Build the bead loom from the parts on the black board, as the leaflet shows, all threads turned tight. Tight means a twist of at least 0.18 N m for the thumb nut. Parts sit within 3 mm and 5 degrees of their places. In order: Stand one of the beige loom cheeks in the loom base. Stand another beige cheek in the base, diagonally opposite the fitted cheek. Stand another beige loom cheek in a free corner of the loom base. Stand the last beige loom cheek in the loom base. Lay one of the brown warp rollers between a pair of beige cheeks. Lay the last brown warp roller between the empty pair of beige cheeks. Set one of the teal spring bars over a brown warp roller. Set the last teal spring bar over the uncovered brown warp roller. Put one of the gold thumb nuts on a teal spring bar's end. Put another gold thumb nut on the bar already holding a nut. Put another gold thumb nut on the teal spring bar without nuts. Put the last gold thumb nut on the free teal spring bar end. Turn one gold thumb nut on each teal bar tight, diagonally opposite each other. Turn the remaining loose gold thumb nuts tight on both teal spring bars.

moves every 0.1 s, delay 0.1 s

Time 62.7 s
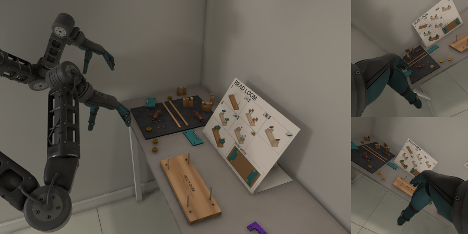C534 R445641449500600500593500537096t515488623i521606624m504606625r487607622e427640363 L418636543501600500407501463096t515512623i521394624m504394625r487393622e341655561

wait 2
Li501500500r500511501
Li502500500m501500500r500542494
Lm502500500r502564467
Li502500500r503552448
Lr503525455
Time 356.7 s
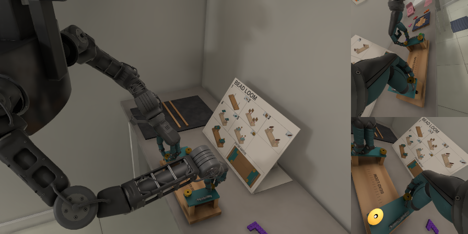C534 R532692429500600500563500578018t513529624i524563626m506562625r490540561e439647368 L493691468500600501422499563018t515472624i524440625m506438625r490460561e443655568

R499500501500549500500t505514496m500495498 L500500500499548501500i498508498r500499497
R499500501501550500500 L501500501499549501500
R499500501500550500500r500501498 L501500500499550501500
R499500501500550500500 L501500500499550501500r500499498
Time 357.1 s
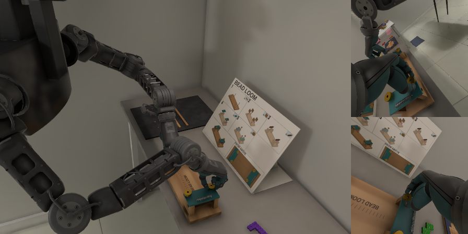C534 R531692429500600500598500520018t513529624i524562626m506562625r490541558e434655372 L493691468500600501480499598018t515472624i524439626m506438625r490459558e450645572

R499500502500550500500e511505536 L501500500500550501500
R500500501500550500500t505514496r500501499 L501500499500550501500
R500499501499542500500 L501500499500543500500r500499499
R500499501499532501500e513495530 L501499499500532500500
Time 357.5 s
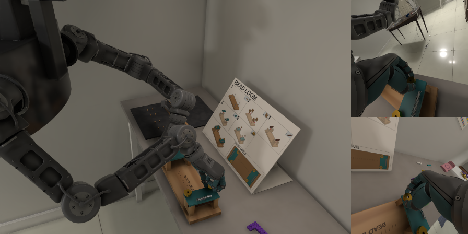C534 R531692429501600501583500444018t514529624i524563626m506562625r490543556e438658389 L493691468500600500556500583018t516472624i524439626m506438625r490458556e461642559

R500499501499519501500 L501499499500519500500
hold
hold
Rt504512497i498491498m500496499 Lt499488497i499507498m500505498
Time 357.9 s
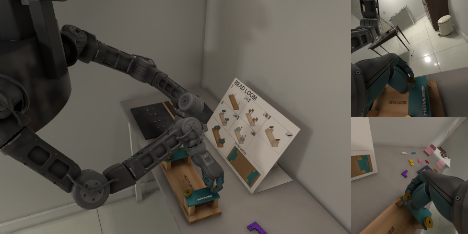C534 R531692429500600500568499427018t515529624i524563626m506561625r490543556e440657394 L493691468500600499573501568018t516471624i524439626m506438625r490457556e463642555

Rt501505499i499496499m500498499 Lt500495499i499503499m500502499
Rt500499500i500501500m500501500 Lt500501500i500499500m500499500
Rt500497500i500502500m500503500 Lt500503500i500497500m500497500
Rt500495500i500504500m500504500 Lt500504500i500495500m500495500
Rt500492500i500510499m500509500r500499504 Lt499508500i500489499m500491500r500501504
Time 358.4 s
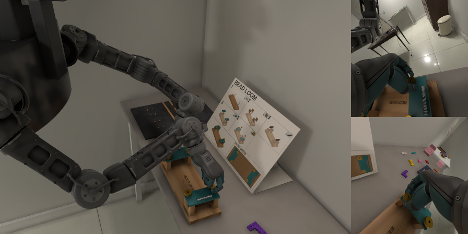C534 R531692429500600499568500427024t515526624i524566626m506565625r490543556e441657394 L493690467500600499573500568024t517475624i525436626m506435625r490457556e464642555

Rt500495500i500508499m500508500r500498506 Lt499506500i499491499m500493500r500502506
Ri500504499r500497507 Lt499502500i499495500r500503507
Rm500502500r500499505 Lr500501506
R500500500500496500500r500500504 L500501500500496500500r500500504
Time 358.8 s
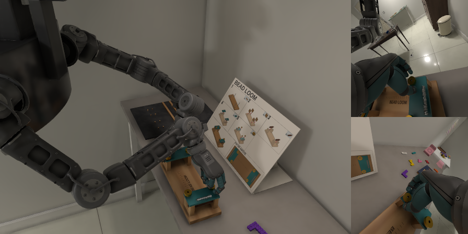C534 R531692429500600499568500427036t514521624i524573625m506572625r490540562e441657394 L494690468500600500573500568037t516480624i524427625m506428625r490460562e464642555

R500501500500489500500 L500501500500489500500
R500501500500474500500r500500502 L500501501501474500500r500500502
R500501500500460500500 L499501501501459500500
R500501499500451500500e487497456 L499500501500451500500
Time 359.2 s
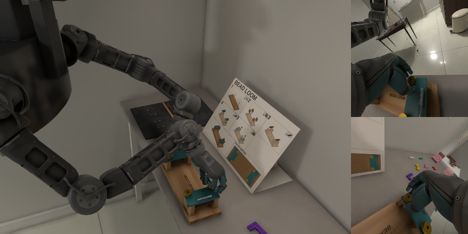C534 R531692429500600499589500454036t514521624i524572625m506572625r490540566e437658385 L494691468500600501545499589036t516479624i524428626m506428625r490460566e459643562

R500500500500449500500 L499500500500450500500
R501499500500450500500 L501500500500450499500
R501499500501451501500 L500500500500451499500
R501500500501451501500 L499500500499452500500
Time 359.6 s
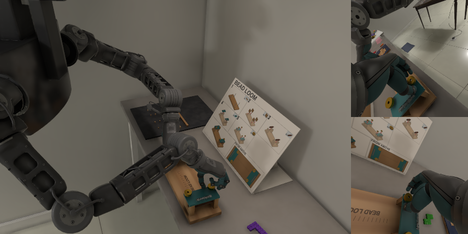C534 R531692429500600499599500516036t515521624i524572625m506572625r490540566e435655373 L494691468500600501484499599036t516479624i524428626m506428625r490460566e452644571

R501499499501452500500 L500500499500452500500
R501499499501452500500 L501500499500452499500
R501499499501453500500 L501499500500452499500
R502500500500453500500 L501500501501452499500
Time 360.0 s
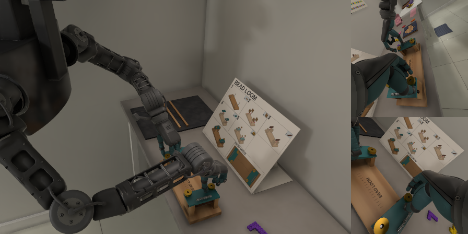C534 R531692429500600499560501580036t515521624i524572625m506572625r490540566e440646368 L493691468499600499420500560036t516479624i524428626m506428625r490460566e444653569

R502500500500451500500 L501500501501451499500
R501499500500454500500 L501499500501454499500
R501498501501463500500 L500500500501463500500
R500499501500475500500 L499500500501475500500
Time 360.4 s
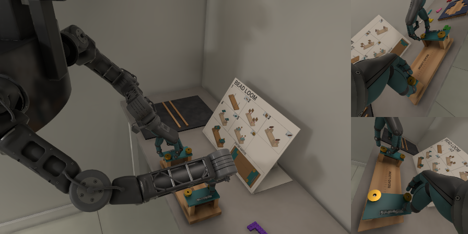C534 R532692429500600500501500600036t515521624i524572625m506572625r490540566e451638380 L494690468500600499400500501036t516479624i524428626m506428625r490460566e442663554

R500500501500486500500 L499501501501486500500
R500501500499494500500 L500501500501494500500
L500501500
hold
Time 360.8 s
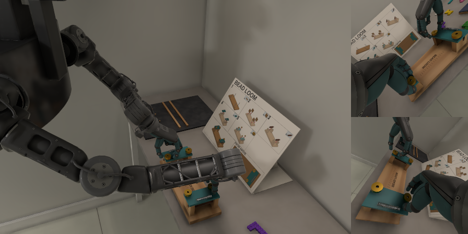C534 R532692429500600500488500599036t515521624i524572625m506572625r490540566e454636384 L494691468500600500401500488036t516479624i524428626m506428625r490460566e442665550

R500499500
hold
hold
Rt500505500i500495500m500495500 Lt499495500i500506500m500505500
R500500501
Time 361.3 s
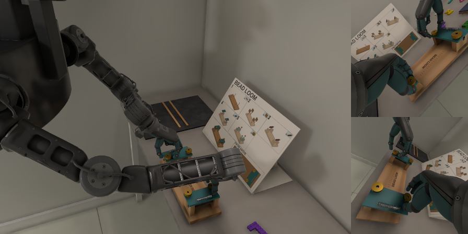C534 R532692429500600500488500599036t515521624i524572625m506572625r490540566e453636384 L494691468500600500401500488036t516479624i524428626m506428625r490460566e442665550

Lt500495500i500507500m500505500
Rt500504500i500495500m500495500 Lt500496500i500507500m500505500
Rt500504500i500495500 Lt500496500i500506500m500505500
Rt500504500m501495500 Lt500499500i500507499m500505500
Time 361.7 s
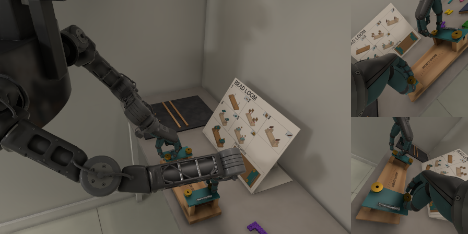C534 R532692430500600500488500599026t515526624i524567625m506567625r490540566e453636384 L494691468500600500401500488024t515473624i524435626m506434625r490460566e442665550

Rt500499500i500495500m501495500 Lt500501500i500501499m500505500
R500500500500501500500i499500500m500495500 L500500500500501500500t500498500i500504499m500501500
R499500500501510500500t500502500i499499500m499500500 L500500500500509500500t501492498i499505499m500501499r500500499
R499501499500521500500t501508498i499498499m500500499r500500499 L499500500500521501500t501487497i499507498m500503498r500500497
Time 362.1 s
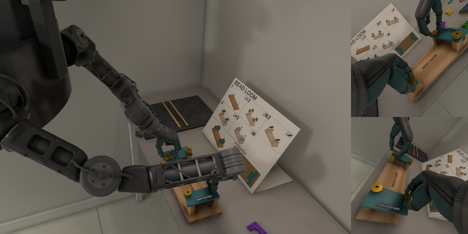C534 R532692430500600500490500599022t515525625i524563626m506561626r490540566e452637382 L494691468500600500400500490021t515474625i524438626m506438626r490460566e442665552

R499502499500534500500t501513497i499495498m500498498r500500497 L499501500500534501500t501489497i499506498m500503498
R499501500500544500500t502510497m500496498 L500501500500544501500r500500497e505475540
R499501501501548499500t502510498i499494499m500495499r500500497 L500500501499548500500t500489497i499507498r500500497
R499500501501548500500t503511497m500495498r500500497e474521482 L500500501499548501500t500488497m500504499
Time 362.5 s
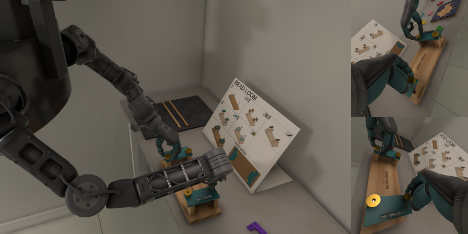C534 R532692429500600499541501591019t514529624i524563625m506562625r490540563e442645370 L494691468500600501409499541019t516472624i524438626m506438625r490460563e443656566

R498500501501547500500 L500500501499547501500i498508498r500500497
R499501501501547500500i499494498r500500497e483520503 L500500501499547501500r500499497
R499501502500548500500r500501497 L500501501499548501500
R499500502500548500500 L500501501499548501500r500499497
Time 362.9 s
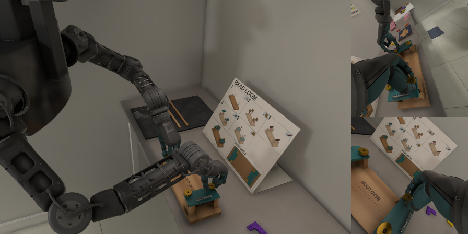C534 R532692429500600500589500546018t513529624i524563626m506562625r490541560e435653370 L493691468500600500455500589019t515471624i524438626m506438625r490459559e449645573

R499500502500549500500r500501497 L500500501500548501500
R499500502500550500500 L500500501500549501500
R499500502500550500500e511505535 L500500500500550501500m500505498r500499499
R499500502500550500500t504511498r500501499 L500500500500550501500
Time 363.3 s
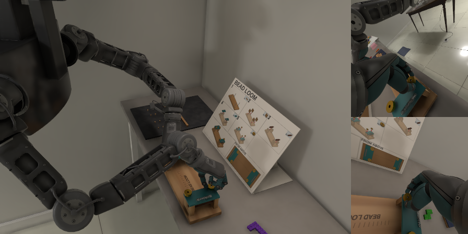C534 R531692429500600500597500477019t513529624i524563625m506562625r490542557e435658382 L493691468500600500522500598019t515471624i524438626m506437625r490458557e457642566

R500499501500543500500 L500500500500544501500
R500499502500533501500e513495531 L500500500499534500500
R500500502499520501500 L501500500500520500500
R500500501499509501500 L501499500500508500500
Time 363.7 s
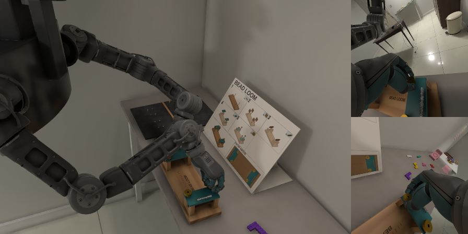C534 R531692429501600501574500432019t513529624i524563625m506562625r490543556e439658392 L493691468500600500568501573019t516472624i524438626m506438625r490458556e463641557

hold
hold
hold
Rt504509497 Lt499490498i499507498m500504499r500499499
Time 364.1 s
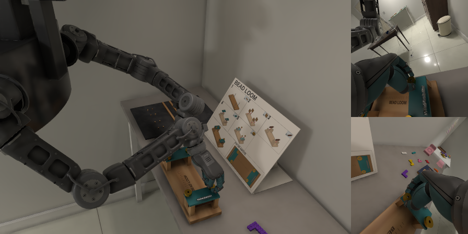C534 R531692429500600500568500427019t514529624i524564625m506562625r490543556e440657394 L493691468500600500573501568019t516472624i524438626m506438625r490458556e464641555

Rt502504499i499497499m500498499 Lt499495499i500503499m500502499r500499500
Rt500499500i500501500m500501500 Lt500501500i500499500m500499500r500501500
R500499501t500497500i500503500m500503500 Lt500503500i500497500m500497500r500501501
Rt500496500i500504500m500504500 Lt500505500i499496500m500496500
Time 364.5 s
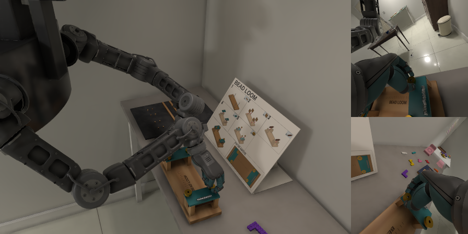C534 R531692429500600500568500427021t514528624i524565626m506564625r490543556e440657394 L494690468500600500573500568021t516473625i525436626m506437625r490457556e464641555

Rt500493500i500508500m500508500r500499503 Lt500508500i500489499m500491500r500501503
Ri500506500m500508500r500498506 Lt500504500i499491499m500493500r500501505
Rt501497500m500505500r500497507 Lt499502500i500495499r500501505
Rt501499500r500499506 Lr500501506
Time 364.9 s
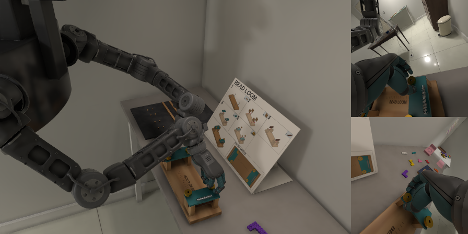C534 R531692429500600500568500427035t514522624i524572626m506572625r490541560e440657394 L494690468500600500573500568036t516479625i524427625m506428625r490459560e464641555

R500501500500496500500r500500504 L500501500500496500500i500501500r500501505
R500501500500490500500 L500501500500490500500i500501500
R500501500500478500500r500500502 L499500501501478500500
R500500500500464500500 L500500500501464500500
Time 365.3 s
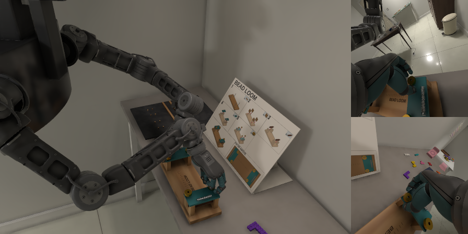C534 R531692429500600500575500434036t515521624i524573626m506573625r490540565e440657393 L494691468500600500566500575036t515479625i524428625m506428625r490460566e463641556

R500500500500455500500e488498459 L500500500500455499500
R500500500500453500500 L500501500500453499500
R501499499500460500500 L500500500500460500500
R501499500500469500500 L500500500499469500500
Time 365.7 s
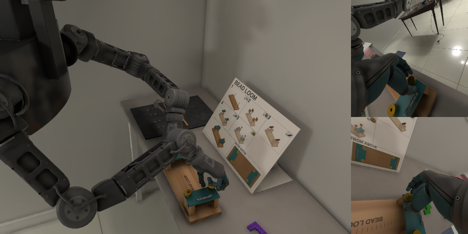C534 R531693429500600499600500490036t515521624i524573626m506573625r490540566e436657378 L494691468500600501509499600036t515479625i524428625m506428625r490460566e455642568

R501499500501480500500 L500499500499481500500
R501500500501490500500 L500500500500490500500
R500500500500496500500 L500500500500496500500
R500500500500499500500
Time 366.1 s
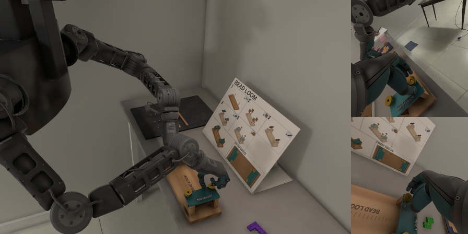C534 R531692429500600500599500515036t515521624i524573626m506573625r490540566e435655372 L494691468500600500485500599036t515479625i524428625m506428625r490460566e452643572

hold
hold
R500500499t500502500i500497500m500498500 Lt500497500i500502500m500502500
R501500498t500505500i500494500m500495500 Lt500494500i500504500m500505500
Li500504500
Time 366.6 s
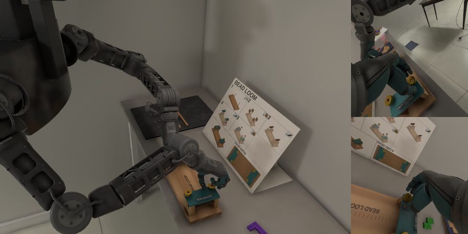C534 R531692429500600500599500516034t515522624i524571626m506572625r490540566e434654372 L494691468500600500484500599034t515478625i524429625m506429625r490460566e451643572

Rt500504500i500494500m500495500 Lt500495500i500504500m500505500
Rt500504500i500494500m500495500 Lt500495500i500504500m500505500
Ri500494500m500495500 Lt500495500i500504500m500505500
Rt500499500i500494500m500495500 Lt500500499i500504500m500505500
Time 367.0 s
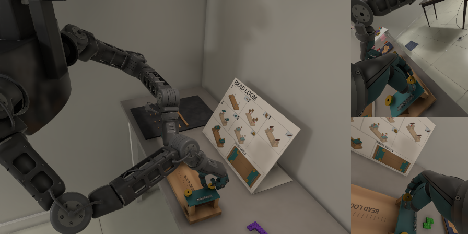C534 R532692429500600500599500516023t515527624i524564626m506565625r490540566e435654372 L494691468500600500484500599023t515472625i524434625m506435625r490460566e451643572

Ri500499499m500495500 Lt500501499i500504500m500501500
Rm500495500 Li500505500
Rt500506499i499495498m500499499 Lt501491498i499501499m500503498
R499501500500501500500t501512498i498492499m500497498r500500497 L499501501501501500500t501485497i499503499m500506498r500500497
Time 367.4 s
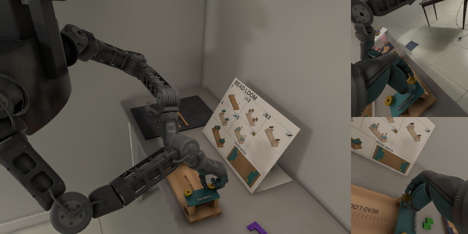C534 R532692429500600500599500515022t515525624i524563625m507561626r490540566e435654372 L494690468500600500485500599022t515473624i524437626m507436626r490460566e451643572

R499501500500505500500t501516496i498490498m499494497 L499500501501505500500t501485497
R499500500500511500500t501512497m499495498r500500497 L500500500500511500500i499505498m499506498
R499500499500519500500r500500497 L500500499500519500500t501488497i499506498m499507497r500500497
R499500499500524500500r500500497 L499500499500524501500
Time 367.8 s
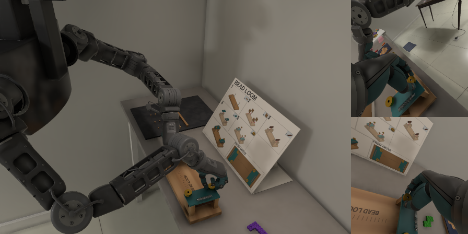C534 R532692429500600500600500505019t514528624i524562626m506562625r490540563e435656375 L494691468500600500495500600019t516470624i524436625m506437625r490460563e453642570

R499500499500527500500t503513497i498490497m500494497 L499500500500527501500t499489497r500500497
R499500499500527500500t503515496m500493497r500500497e506503518 L499500500499527500500
R499500499500527500500 L499500500499527500500m500506498r500499497
R499500499500527500500t503512497m500495498r500501497 L500500500500527500500
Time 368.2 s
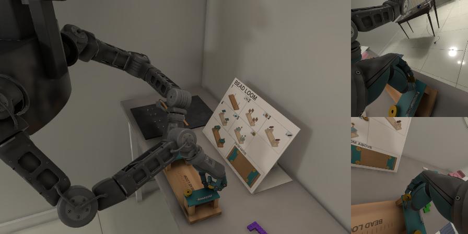C534 R532692429500600501594500467018t514528624i524562626m506561625r490540559e436658382 L494691468500600500533500595019t516470624i523436625m506438625r490460560e458642565

R499500500500527500500t503511497i499491497m500496498 L500500500501527501500
R499500500500526500500r500501498 L500500500500526501500t498488497r500499498
R499500500499521500500r500501499 L500500500500522500500t497486496i499507498m500506497
R499500500499516501500 L499500500500516500500t497484495i499508498m500507497r500499499
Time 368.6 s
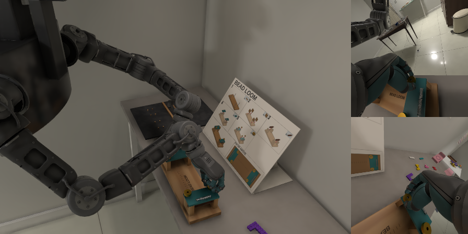C534 R531692429501600501576500434018t513528624i525560626m506561625r490541557e439658392 L494691468499600500565501576019t517470624i523436625m506438625r490458557e463642556

R500500500500509501500t505514496i497492497r500501499 L500499500500509500500t497483495i499509498r500499499
R500500500500503500500t506516496i497491497m500495498r500501499 Lt496484495
Rt507517495i497490497m500494498
hold
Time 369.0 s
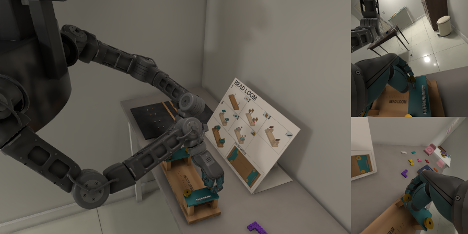C534 R531692429500600500568500427018t512528624i524560625m506561625r490543556e440657394 L494691468500600500573500568018t517470624i524436625m505438625r490457556e464641555

hold
Ri498489496
hold
L500499499t495484495
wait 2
Rt504509498i499494498m500497499 Lt497492498i499504499m500504499
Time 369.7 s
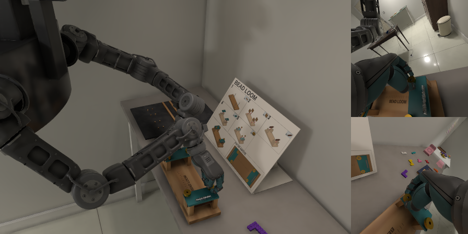C534 R531692429500600500568500427018t513528624i524560626m506561625r490543556e440657394 L494691468500600500573500568018t517470624i524436626m505438625r490457556e464641555

Rt500501500i500500501m500499500 Lt502500500i500501500m500501500
Rt500498500i500502500m500502500 Lt502502500i500498500m500498500
Rt500496500i500504500m500504500 Lt502504500i500496500m500496500
Rt501492500i500512499m500510500r500499502 Lt501507500i500492500m500490500r500501502
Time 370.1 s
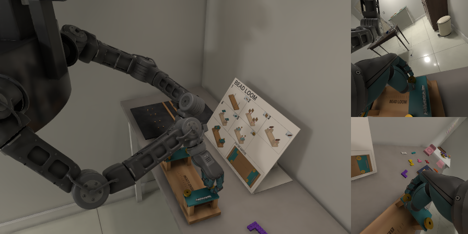C534 R531692428500600500568500427020t512526624i525562626m506562625r490543556e440657394 L494690468500600500573500568021t516472625i524435626m505437626r490457556e464641555

Rt502492500i499512499m500510500r500499505 Lt500507500r500501505
Rt502498500i499507499m500507500r500499505 Lt499504500i500496500m501494500r500501505
Ri499501500m500502500r500499505 Lr500501505
Rr500499505 Lt499500500i500501500r500501505
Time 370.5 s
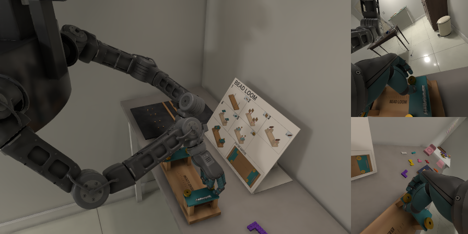C534 R531692429500600500568500427038t514520624i524573625m506572625r490542560e440657394 L494690468500600500573500568036t516479625i524427626m506428625r490458560e464641555

Rr500499505 Lt499500500r500501505
R500500500500497500500 L500500500500497500500
R500500500500492500500 L500500500500492500500e498498508
R500500500500480500500e495501480 L500500500500480500500
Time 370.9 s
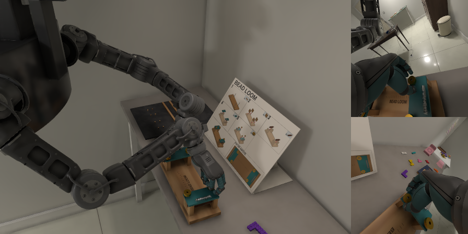C534 R531692429500600500570500429036t514521624i524572625m506572625r490540566e440657393 L494690468500600500571500570036t515479625i524428626m506428625r490460566e464641556

R500500501500466500500 L500500500501466499500
R500500500500457500500 L499501500501457499500
R500501500500453500500 L499501500500454499500
R501500500500458500500e493492466 L500500500499458500500
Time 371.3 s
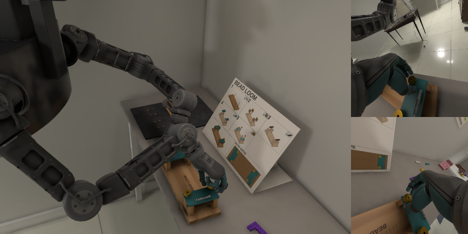C534 R531692429500600500593500463036t514521624i524572625m506572625r490540566e436658383 L494690468500600501537499593036t515479625i524428626m506428625r490460566e459641564

R501499500500467500500 L501499500499467500500
R501499500501478500500 L501499500500478500500
R501500501501488500500 L500500500500488500500
R500500500500495500500 L500500500500495500500
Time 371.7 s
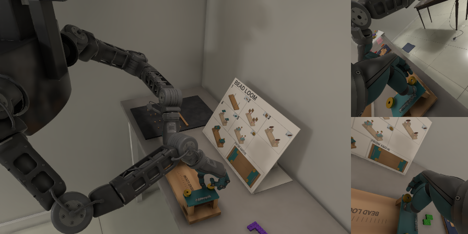C534 R531692429500600500599500511036t514521624i524572625m506572625r490540566e435655372 L494690468500600500489500599036t515479625i524428626m506428625r490460566e453642572

R500500500500498500500
L500500500
L499500500500500500500
hold
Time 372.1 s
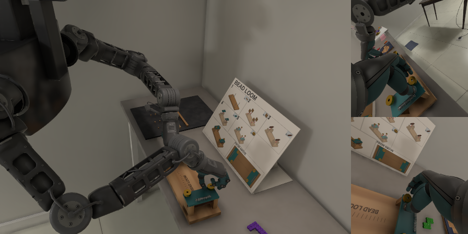C534 R532692429500600500599500516036t514521624i524572625m506572625r490540566e434654371 L494690468500600500485500599036t515479625i524428626m506428625r490460566e452642572

hold
Rt501504500i500495500m500496500 L499501500t500494500i500507500m500505500
R499500500 L498502500
Rt500504500i500495500m500496500 Li500507500m500505500
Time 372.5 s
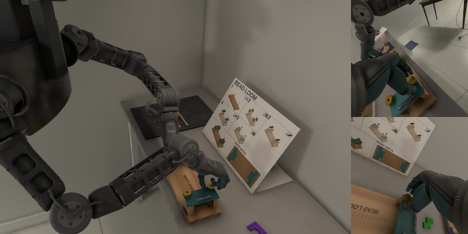C534 R532692429500600500599500516032t515523624i524570626m506570625r490540566e434654371 L494690468500600500484500599031t515476625i524431626m506430626r490460566e452642572

Rt500503500i500495500m500496500 Lt500495500i500507500m500506500
Rt500503500i500495500m500496500 Lt500495500i500507500m500505500
Rt500503500i500495500m500496500 Lt500500499m500506500
Rt500499500i500494500m500496500 Lt500501500i499502499m500506500
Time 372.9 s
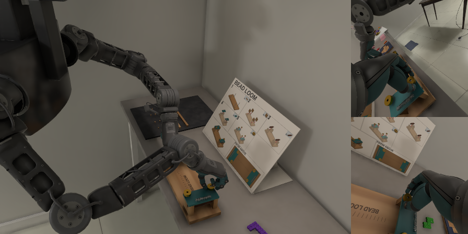C534 R531692429500600500599500516023t515526624i524564626m506565625r490540566e434655371 L493691468500600500484500599021t515473625i524438627m506436626r490460566e452642572

Ri500499500m500496500 L500500501t500494499i499506498m500502499
Rm500496500 Lt501487498i499508498m500503498r500500498
Rm500495500 Lt501482495i498510497m500505496r500500497
R499500500t500503500i500496499m500499500 Lm499507497
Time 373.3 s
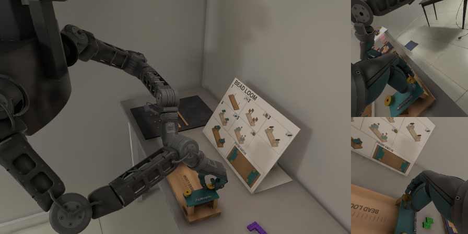C534 R531692429500600500599500516022t515525624i524563626m506561625r490540566e434655371 L493691468500600500484500599019t515472625i525439626m506437626r490460565e452642572

Rt501509498i499493498m500497498r500500498 Li498511496r500500497
Rt501514497i499491498m500495497r500500497 Lr500500497
Rt501514496i498490497m500493496 Lm500507497
Rt501513497m500493497r500500497 Lr500499497
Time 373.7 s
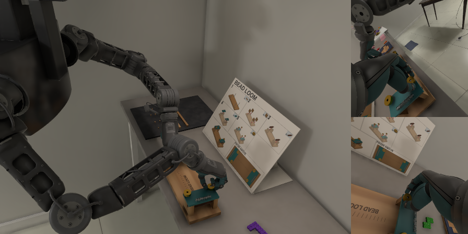C534 R531692429500600500599500516019t515528624i524562626m506561625r490541563e434655371 L493691468500600500484500599018t515471624i525439626m506437625r490460561e452642572

Ri498490497r500500497
L500500501
Rr500500497 Li497510497r500499497
R500500500500501500500t502521494i498486496m499490496
